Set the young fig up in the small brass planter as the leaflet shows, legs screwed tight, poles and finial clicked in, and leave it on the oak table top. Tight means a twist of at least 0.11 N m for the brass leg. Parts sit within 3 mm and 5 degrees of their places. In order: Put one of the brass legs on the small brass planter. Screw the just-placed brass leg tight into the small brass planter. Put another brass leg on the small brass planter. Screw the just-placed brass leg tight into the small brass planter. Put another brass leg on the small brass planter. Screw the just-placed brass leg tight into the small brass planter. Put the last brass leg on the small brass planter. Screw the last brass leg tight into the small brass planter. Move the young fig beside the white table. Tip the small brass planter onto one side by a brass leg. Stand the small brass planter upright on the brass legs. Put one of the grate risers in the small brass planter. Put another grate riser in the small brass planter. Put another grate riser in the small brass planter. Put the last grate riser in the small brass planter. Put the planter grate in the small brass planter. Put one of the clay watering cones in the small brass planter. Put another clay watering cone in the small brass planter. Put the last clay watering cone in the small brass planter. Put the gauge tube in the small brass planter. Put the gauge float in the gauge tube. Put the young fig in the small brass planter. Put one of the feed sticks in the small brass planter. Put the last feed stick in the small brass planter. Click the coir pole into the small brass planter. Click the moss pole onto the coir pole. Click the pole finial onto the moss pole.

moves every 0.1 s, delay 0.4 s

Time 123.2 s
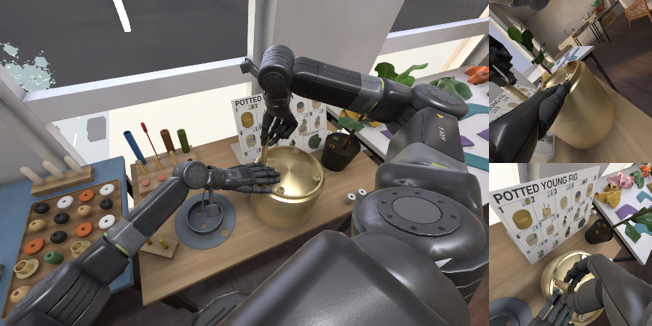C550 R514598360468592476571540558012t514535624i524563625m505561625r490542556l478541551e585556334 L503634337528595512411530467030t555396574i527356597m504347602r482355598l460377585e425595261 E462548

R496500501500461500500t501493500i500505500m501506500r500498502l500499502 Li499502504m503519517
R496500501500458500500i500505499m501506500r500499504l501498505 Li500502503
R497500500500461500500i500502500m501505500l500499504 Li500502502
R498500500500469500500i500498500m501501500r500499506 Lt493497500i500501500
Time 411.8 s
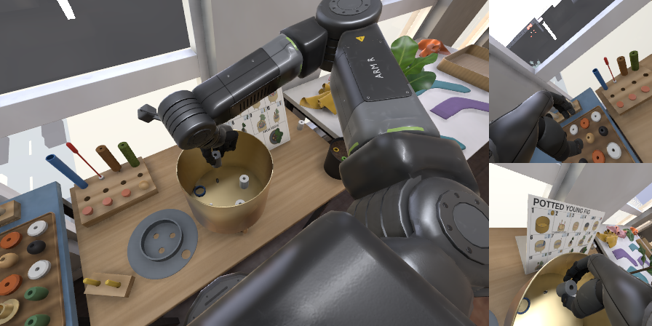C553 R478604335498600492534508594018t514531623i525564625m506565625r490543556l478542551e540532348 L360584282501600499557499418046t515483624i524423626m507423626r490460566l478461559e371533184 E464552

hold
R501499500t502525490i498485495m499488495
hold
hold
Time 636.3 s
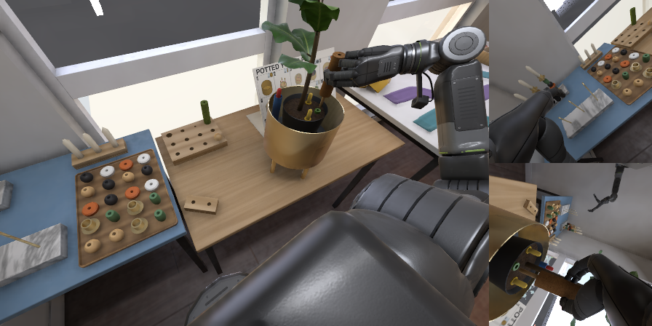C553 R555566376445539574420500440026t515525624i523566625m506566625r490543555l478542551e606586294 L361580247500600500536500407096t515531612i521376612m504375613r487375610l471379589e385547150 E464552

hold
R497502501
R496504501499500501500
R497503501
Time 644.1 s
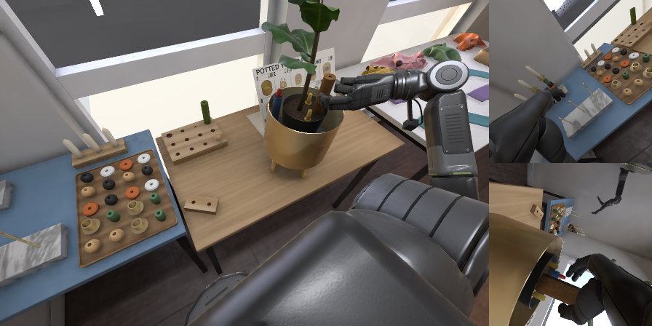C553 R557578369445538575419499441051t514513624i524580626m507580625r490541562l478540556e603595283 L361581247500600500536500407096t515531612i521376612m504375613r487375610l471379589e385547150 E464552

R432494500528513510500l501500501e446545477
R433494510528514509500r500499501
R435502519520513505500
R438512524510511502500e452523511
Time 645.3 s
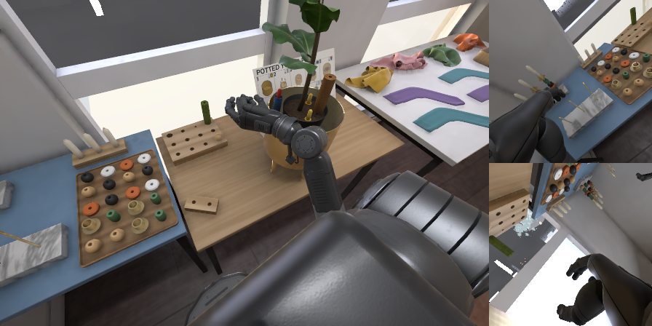C553 R493588375478500598402504478052t515513624i524580626m507581625r490540566l479539559e554626279 L361581247500600500536500407096t515531612i521376612m504375613r487375610l471379589e386547150 E464552

R460542538485505499500e473489535
R464543540487505499500e475486535
R472545543490505500500e478485532
R481547546493504500500e479483530
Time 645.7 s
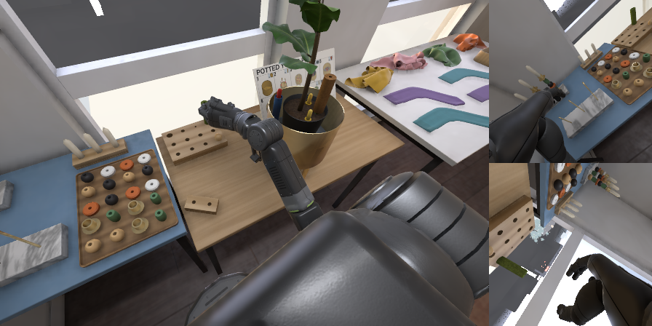C553 R473603388487522597401501487052t515513624i524580626m507581625r490540566l479539559e543624293 L361581247500600500536500407096t515531612i521376612m504375613r487375610l471379589e386547150 E464552

R488547547495503500500e481481530
R493542546497502499500
R498531537499502499500
R502519526
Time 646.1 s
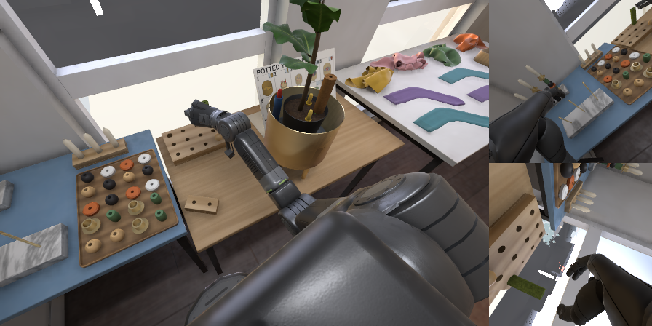C553 R459621404494537593400499494052t515513624i524580626m507581625r490540566l479539559e532618306 L361581247500600500536500407096t515531612i521376612m504375613r487375610l471379589e386547150 E464552

R504509514
hold
hold
hold
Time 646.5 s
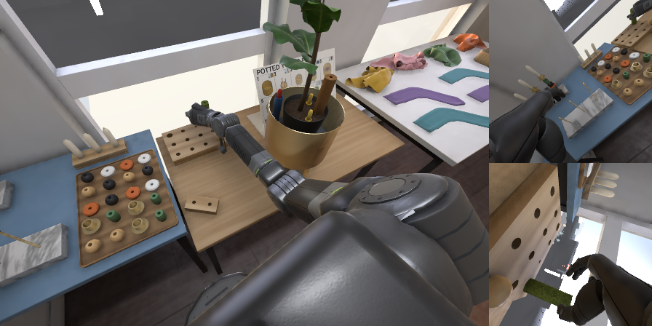C553 R456636420497540591400499497052t515513624i524580626m507581625r490540566l479539559e527610317 L361581247500600500536500407096t515531612i521376612m504375613r487375610l471379589e386547150 E464552

hold
hold
hold
R503501500
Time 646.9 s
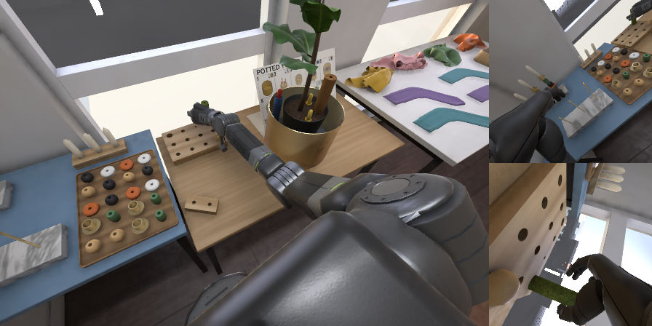C553 R456637423497540591400500497052t515513624i524580626m507581625r490540566l479539559e528609319 L361581247501600500536500407096t515531612i521376612m504375613r487375610l471379589e386547150 E464552

R504501500
hold
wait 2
R499502508
R499505515
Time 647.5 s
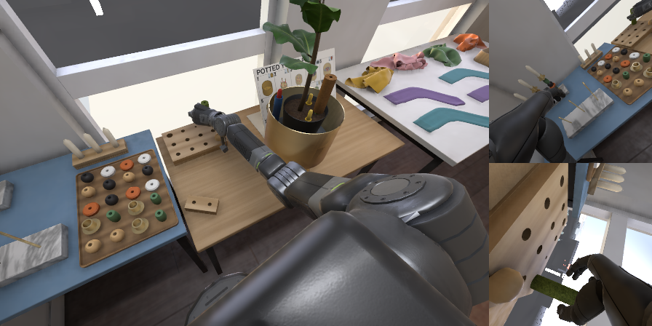C553 R457638423497540591400500497052t515513624i524580626m507581625r490540566l479539559e528609319 L361581247501600500536500407096t515531612i521376612m504375613r487375610l471379589e386547150 E464552

R499507519
R500508518499500500500
R502504513
hold
hold
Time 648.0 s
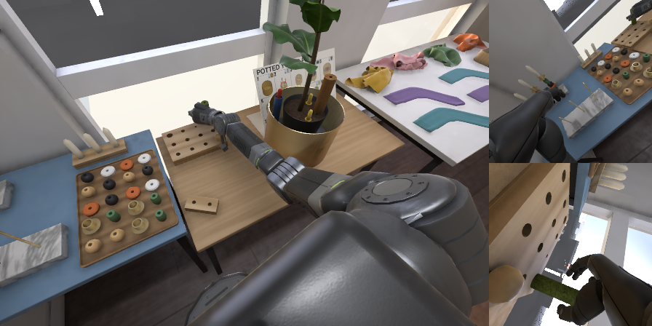C553 R457639426497540591400500497052t515513624i524580626m507581625r490540566l479539559e527604324 L361581247501600500536500407096t515531612i521376612m504375613r487375610l471379589e386547150 E464552

hold
hold
hold
hold
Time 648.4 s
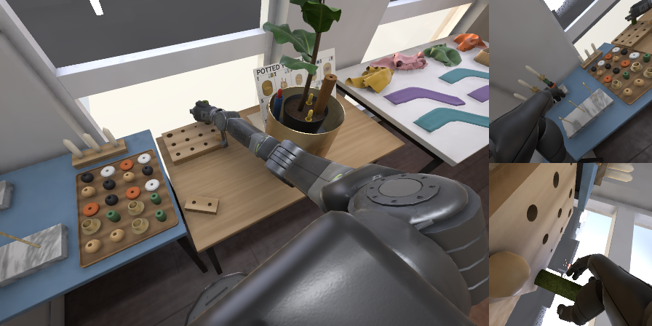C553 R457641431498541591400500497052t515513624i524580626m507581625r490540566l479539559e527599328 L361581247501600500536500407096t515531612i521376612m504375613r487375610l471379589e386547150 E464552

R500499499
hold
hold
hold
Rt500503500i500497500m500498500
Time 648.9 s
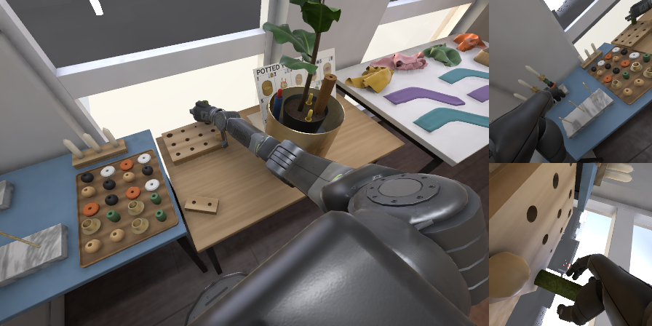C553 R457641430497541591400500497052t515513624i524580626m507581625r490540566l479539559e527600328 L361581247501600500536500407096t515531612i521376612m504375613r487375610l471379589e386547150 E464552

Rt500509500i500491500m500492500
Rt500512500i500488500m500488500
Rt500511500i500487500m500489500
Rt500510500i500487500m500488500
Rt500501500i500499499m500495500
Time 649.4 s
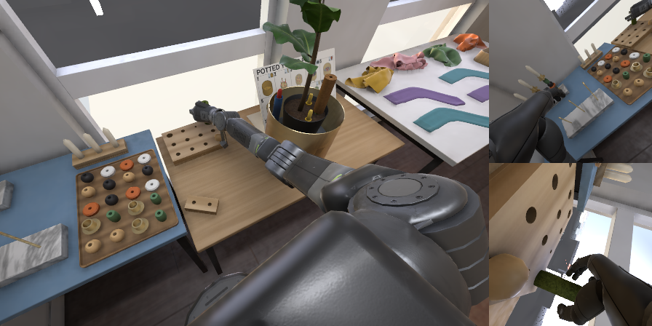C553 R456641430497541591400500497046t515516624i524577626m507578625r490540566l479539559e527600328 L361581247501600500536500407096t515531612i521376612m504375613r487375610l471379589e386547150 E464552

Rt501507498i499497498m499500499r500500499
Rt502516495i498494497m499498497r500500497l500500497
Rt502521494i498490498m499494497
Rt502518495i499489497r500500497
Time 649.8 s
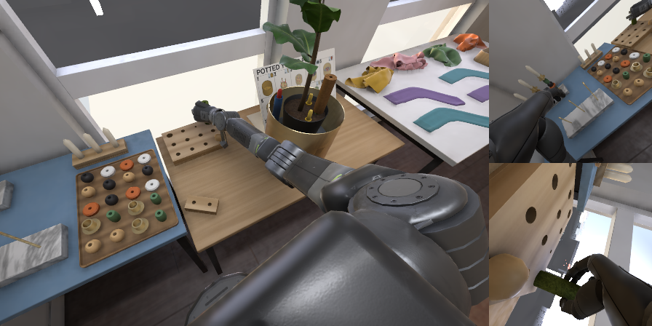C553 R456641430497541591400500497028t515523625i524566626m507565626r490540566l479539559e527600328 L361581247501600500536500407096t515531612i521376612m504375613r487375610l471379589e386547150 E464552

Rt502519495i499486497m500491497r500500497l501501498
Rl501501498
Rr500500497l501501498
Ri498488496l500500498
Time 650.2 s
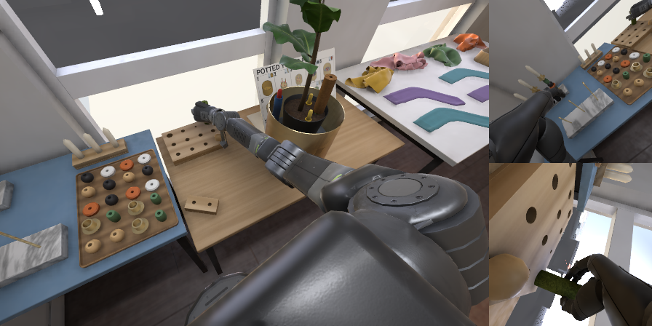C553 R456641430497541591400500497026t515526624i524568626m506567624r490540563l479540556e527600328 L361581247501600500536500407096t515531612i521376612m504375613r487375610l471379589e386547150 E464552

Rt502520494r500501497l500500498
hold
Rl500501498
Rr500501498
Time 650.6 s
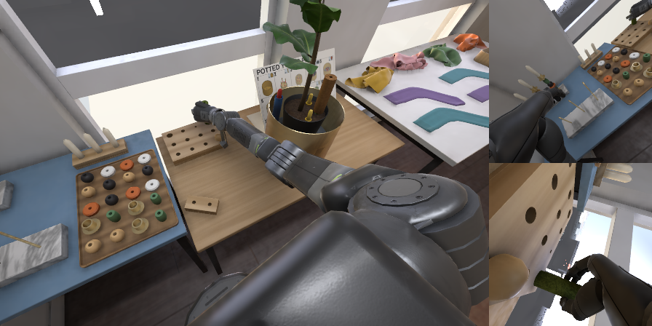C553 R456641430497541591400500497025t515525624i524566626m506566624r490540559l479541554e527600328 L361581247501600500536500407096t515531612i521376612m504375613r487375610l471379589e386547150 E464552

R501498500
R501495500
R500492500r499502499
R500488500
R501485501
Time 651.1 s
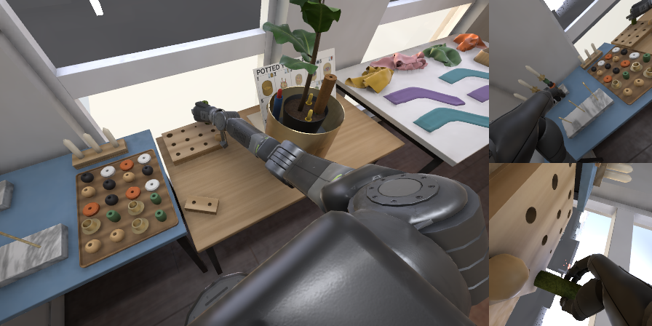C553 R456641430497541591400500497025t515526624i524566625m506566624r490541556l478541551e527600328 L361581247501600500536500407096t515531612i521376612m504375613r487375610l471379589e386547150 E464552

R501485501
R502487500
hold
R501497500
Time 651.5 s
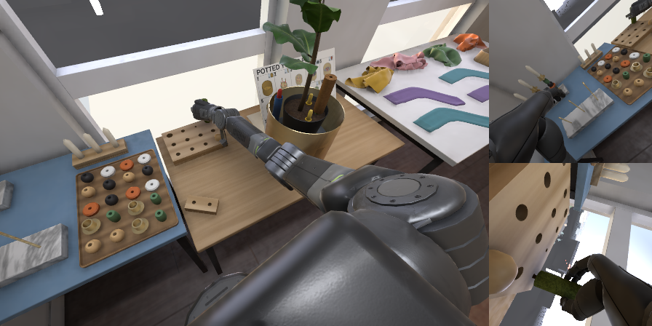C553 R456638430497541591400500497025t515526624i524566625m506566624r490543556l478542551e527601327 L361581247501600500536500407096t515531612i521376612m504375613r487375610l471379589e386547150 E464552

hold
hold
R499492494502501499500
R496484486504502497500e490519479
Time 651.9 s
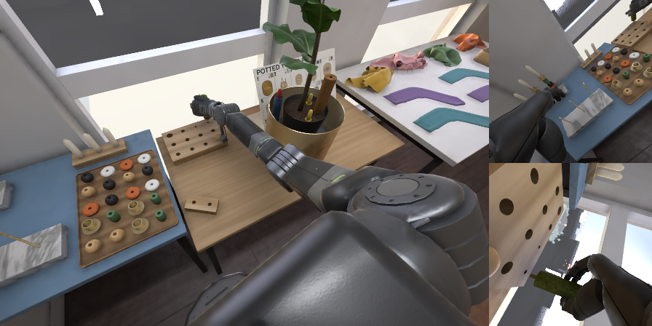C553 R456634430497541591400500497025t515526624i524566625m506566624r490543556l478542551e527602326 L361581247501600500536500407096t515531612i521376612m504375613r487375610l471379589e386547150 E464552

R496481470507503493500e485531461
R501481456510504489500e492535453
R511477448509503491500e519531462
R518471445506499496500e541523474
R524469446502494500500e550516481
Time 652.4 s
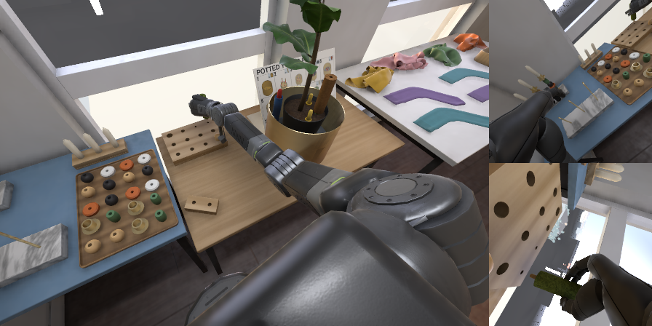C553 R455629426500538593400503499025t515526624i524566625m506566624r490543556l478542551e524609318 L361581247501600500536500407096t515531612i521376612m504375613r487375610l471379589e386547149 E464552

R527469447499491502500e550510483
R531468450498490503500
R534468452497490503500
R539468455496489504500
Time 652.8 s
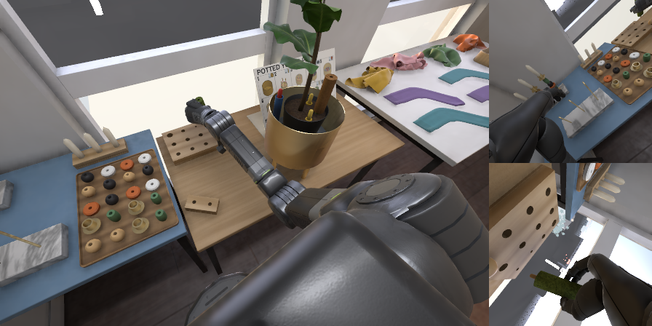C553 R460619405504527596401513500025t515526624i524566625m506566624r490543556l478542551e537619306 L361581247501600500536500407096t515531612i521376612m504375613r487375610l471379589e386547150 E464552

R543468458496489504500e565483494
R546468461496488504500e569474493
R547469462495487503500e574463491
R549469464496486503500e572458482
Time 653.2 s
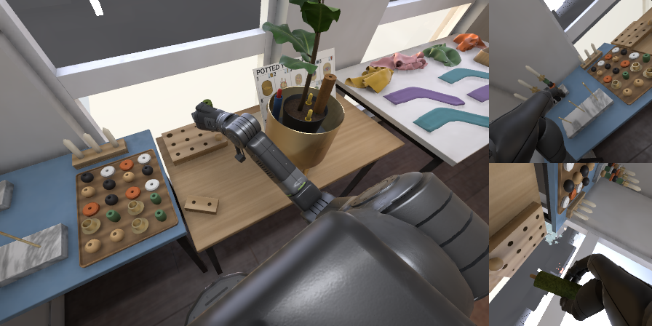C553 R470607387492529595401509488025t515526624i524566625m506566624r490543556l478542551e553620302 L361581247501600500536500407096t515531612i521376612m504375613r487375610l471379589e386547150 E464552

R550470467496485503500e564457473
R548472472496486502500e546468467
R547473476497486502500e522489464
R550474479498485502500e507503465
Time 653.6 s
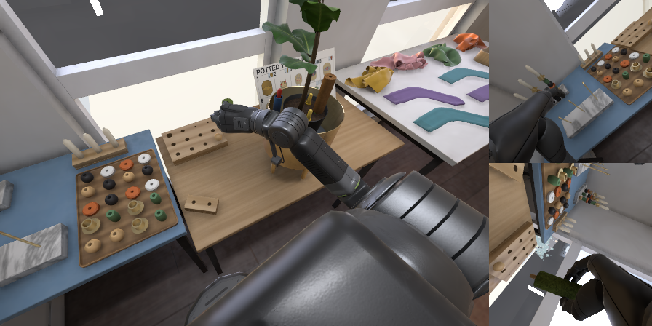C553 R491593368472534590405502469025t515526624i524566625m506566624r490543556l478542551e589605296 L361581247501600500536500407096t515531612i521376612m504375613r487375610l471379589e385547150 E464552

R555474482498484502500
R560472483498482502500
R561471485499481503500
R560469490499481503500
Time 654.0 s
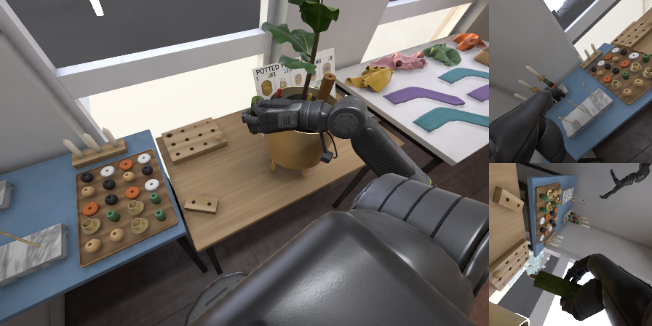C553 R511581355453537580413497451025t515526624i524566625m506566624r490543556l478542551e601598282 L361581247500600500536500407096t515531612i521376612m504375613r487375610l471379589e385547150 E464552

R556465499499483501500
R550461511499488500500e516467531
R537459526499495498500m500493498
R523460539499501497500
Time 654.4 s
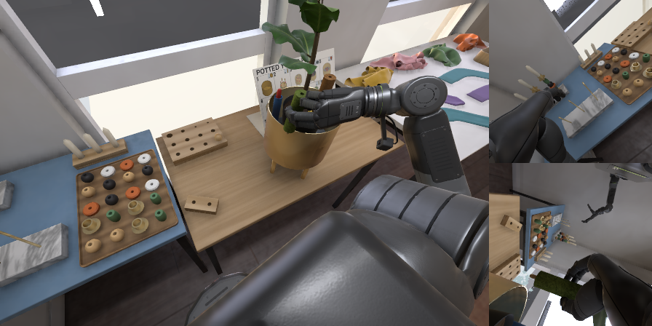C553 R535570347434536566428494431025t515526624i524566625m506566624r490543556l478542551e602597279 L361581247500600500536500407096t515531612i521376612m504375613r487375610l471379589e385547150 E464552

R509461550499507496500
R500466553499510496500
R497474547499511496500e502463526
R497484536500509497500e501473516
